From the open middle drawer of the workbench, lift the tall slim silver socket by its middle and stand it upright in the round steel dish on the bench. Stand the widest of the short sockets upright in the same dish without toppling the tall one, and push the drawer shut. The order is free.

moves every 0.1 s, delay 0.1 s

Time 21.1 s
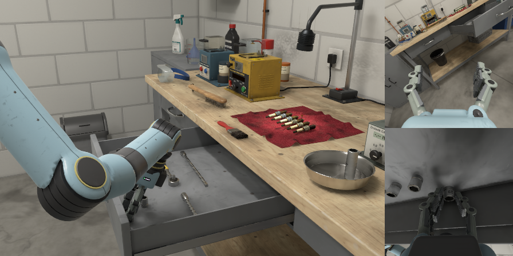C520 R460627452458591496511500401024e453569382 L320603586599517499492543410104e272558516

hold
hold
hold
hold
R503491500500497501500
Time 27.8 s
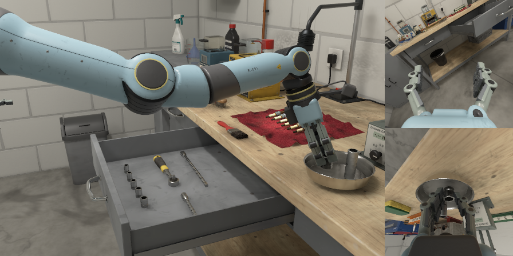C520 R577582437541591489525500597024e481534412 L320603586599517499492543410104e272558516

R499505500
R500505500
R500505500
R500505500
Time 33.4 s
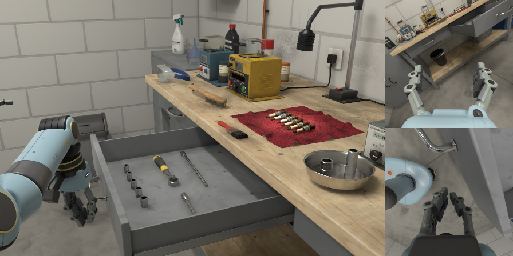C520 R439621433517598510597485482006e426565348 L319603586599517499492543410104e272558516

R512512490508514488500
R513511490508512487500
R513510489507510487500
R513508490507508487500
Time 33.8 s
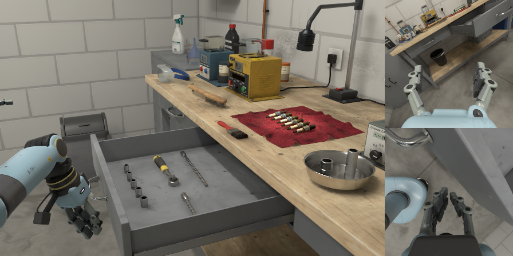C520 R444626429536592516589472463006e415563342 L319603586599517499492543410104e272558516

R510505492505505489500
R507503494503503492500
hold
R501500499
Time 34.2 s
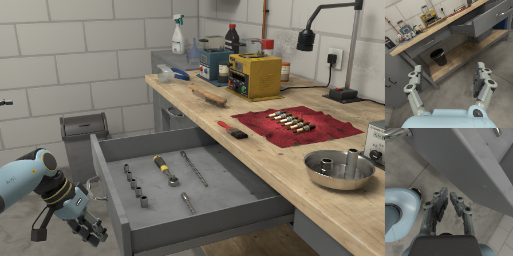C520 R448628427547587518583465456006e407562339 L319603586599517499492543410104e272558516

hold
hold
R505500501
R511500504
R514500505501501499500
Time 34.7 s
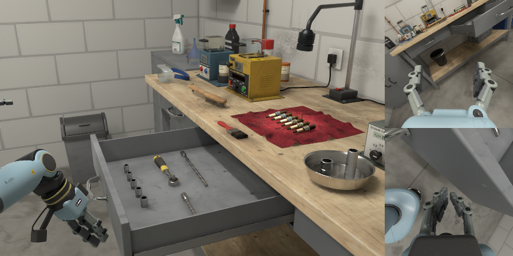C520 R449628427547586518583464457006e411562340 L319603586599517499492543410104e272558516

R514499505
R513499505502502499500
R515499507502503499500
R520500509503504499500
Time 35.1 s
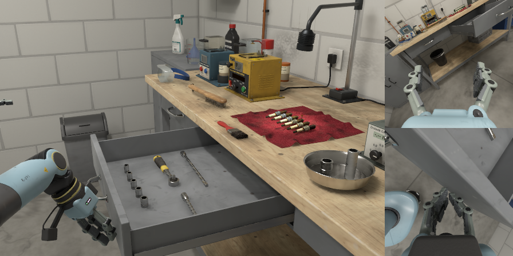C520 R453628429548586518581465454005e418561341 L319603586599517499492543410104e272558516

R524500510504505498500
R528500512505506497500
R532499513505507497500
R539499516507509497500
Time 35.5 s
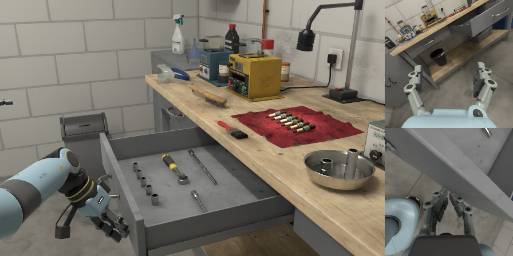C520 R462628432550584519577466446006e428561345 L319603586599517499492543410104e272558516

R545499518508511496500
R551499520509512496500
R553499520509513496500
R554498520509513495500
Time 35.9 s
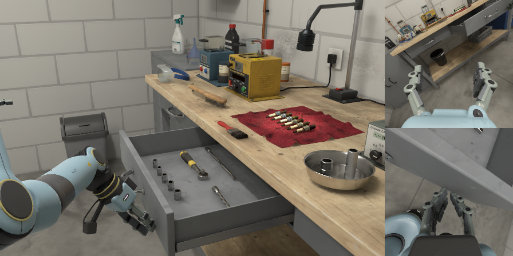C520 R480628440556581519567470432007e439562353 L319603586599517499492543410104e272558516

R554498520509513495500
R554498519509514495500
R554499520509514496500
R553499519509513496500
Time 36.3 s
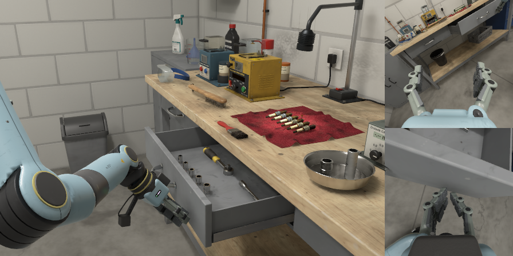C520 R500628448563575518552476418007e445567364 L319603586599517499492543410104e272558516

R552499519509513496500
R551499518509513496500
R549499518509512496500
R544499515507511496500
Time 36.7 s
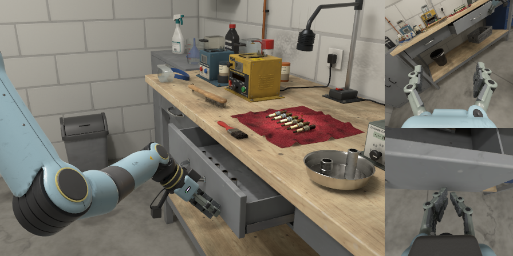C520 R520628456569571515535485408007e448571378 L319603586599517499492543410104e272558516

R538499513506510497500
R531499510505508497500
R527499509505506498500
R523499507504505498500
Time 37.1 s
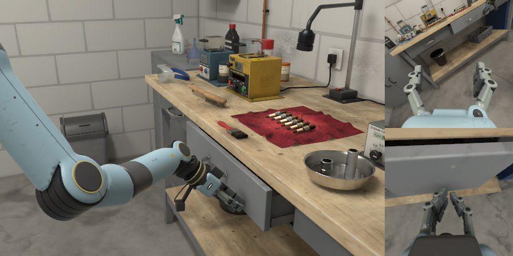C520 R534628461573567512523492403006e450573390 L319603586599517499492543410104e272558516

R521498506503505498500
R517499505503504498500
R515499504502503499500
R513499503502503499500
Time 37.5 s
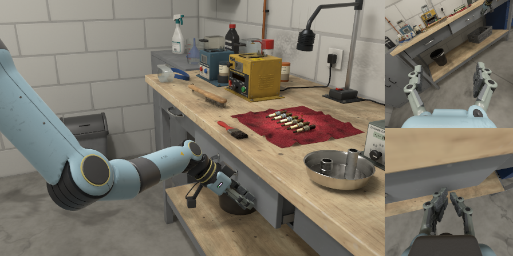C520 R541628464575566510517496402006e452573396 L319603586599517499492543410104e272558516

R512499502
R509498501501502499500
hold
hold
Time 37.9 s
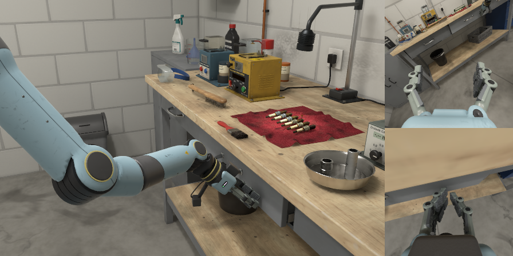C520 R543628465575566510515497401006e452573398 L319603586599517499492543410104e272558516

hold
R505499500
R507499501
R509499501
R510499501
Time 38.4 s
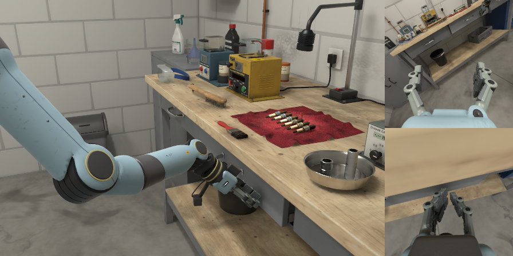C520 R544628465575566509515497401006e453572400 L319603586599517499492543410104e272558516

R510499502
R509499502500500499500
R507499501
R506499501
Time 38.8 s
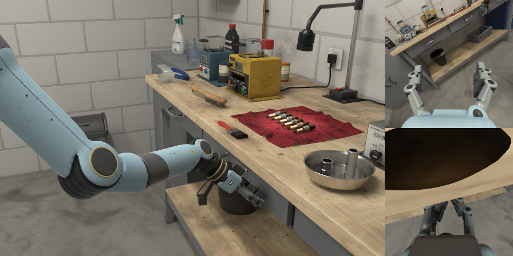C520 R548628466575565509515497401006e454572402 L320603586599517499492543410104e272558516

R505499502
R506500502
R507499503
R508499502
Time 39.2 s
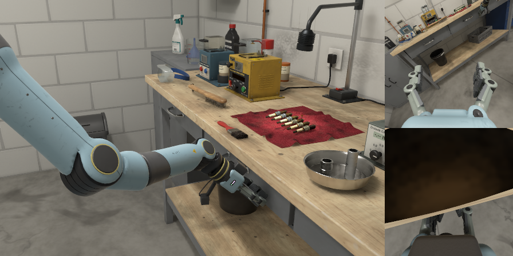C520 R549628467575565510515497401005e454571404 L319603586599517499492543410104e272558516

R510499502
R500499498
L500499500
L500499499
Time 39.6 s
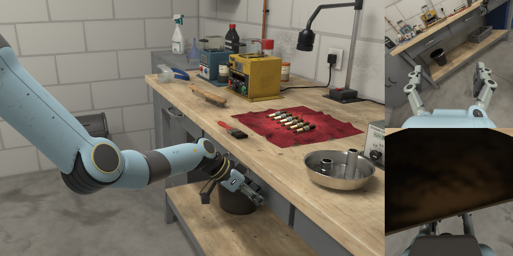C520 R549628467575565510515497401004e454571404 L320603586599517499491543410104e272558516

hold
R501499500 L500501500
L500499500
R497498499
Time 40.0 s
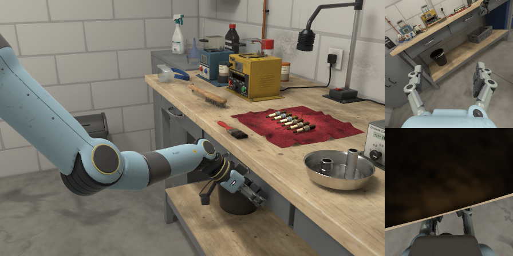C520 R549628467575565509515497401004e454571404 L320603586599517499492543410104e272558516

R489496497
R479495494500500500525
R470494491
R465493490500500500540
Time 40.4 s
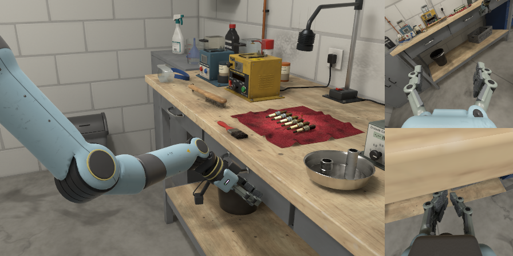C520 R541626465576565510515497401012e452573396 L319603586599517499492543410104e272559516

R462493490500500500540
R466494491500501500540
R473495493500501500540
R482497495500500500540
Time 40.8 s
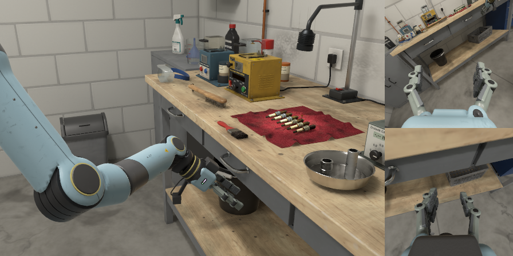C520 R528623461576565509514497401066e447574386 L319603586599517499492543410104e272559516

R491499497500500500539
R498500499
hold
L499500500
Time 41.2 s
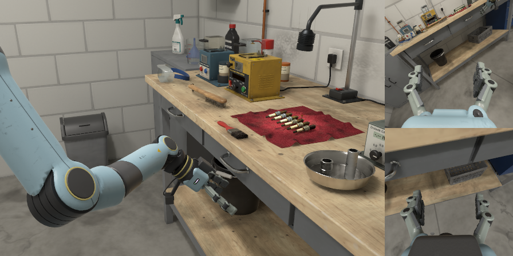C520 R526623460576565509514498401104e447574384 L320603586599517499492543410104e272559516

hold
hold
hold
hold
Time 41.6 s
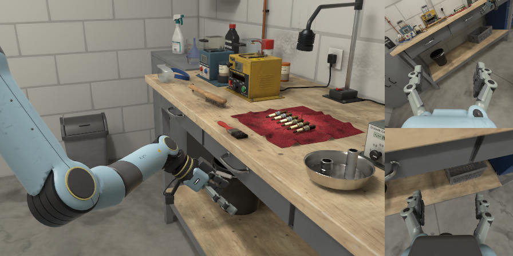C520 R526623460576565509514497401104e447574384 L319603586599517499492543410104e272558516

hold
hold
hold
hold
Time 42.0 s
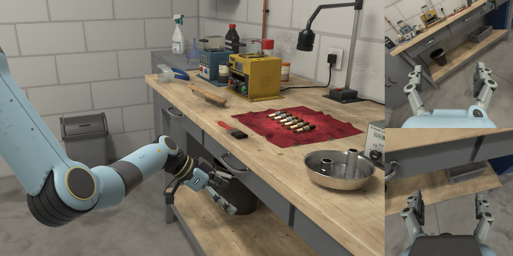C520 R526623460576565509514497401104e447574384 L319603586599517499492543410104e272558516

hold
hold
hold
hold
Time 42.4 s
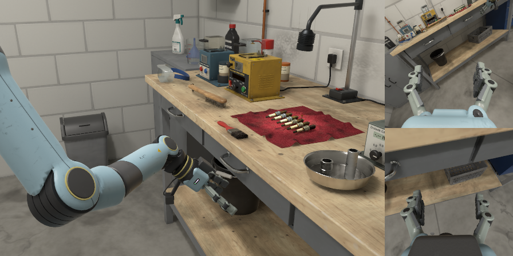C520 R526623460576565509514497401104e447574384 L319603586599517499492543410104e272558516

done
